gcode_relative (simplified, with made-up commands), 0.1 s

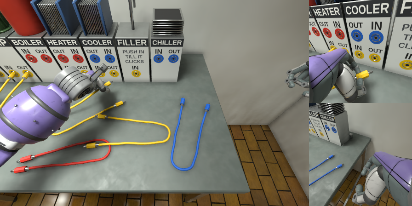R 422 -400 191, -26 42 -87, 96 17 -20, 16, tips 17 25 106, 17 69 108, 6 43 75, -10 40 66. L 568 199 63, 30 -35 -89, -77 -63 0, 3, tips 17 -34 106, 18 -59 109, 7 -45 62, -10 -43 55. Base. Head 0 52. Camera 143 0 501, 62 0 -79, 0 -100 0

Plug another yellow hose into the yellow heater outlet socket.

T1 G91 G1 X0.0 Y0.0 Z0.0 A0.0 B0.0 C0.0 S16.4
T2 G91 G1 X0.5 Y12.9 Z1.7 A0.7 B0.7 C5.6 S0.0
T2 M100 (thumb) 0.5 -2.5 -2.1
T2 M100 (index) 0.6 1.6 -2.6
